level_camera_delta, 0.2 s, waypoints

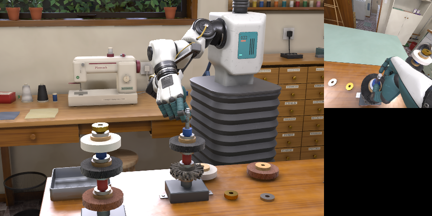R 72 328 1111, 40 91 -6, -16 0 -99, 20, tips 17 22 106, 17 72 107, 7 43 74, -10 40 66, -21 39 59. Base. Camera 551, 0 25 97, 100 0 0

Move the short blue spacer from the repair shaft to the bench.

R500528501500501500499t500500500i500500500m500500500r500500500l500500499 B500500500
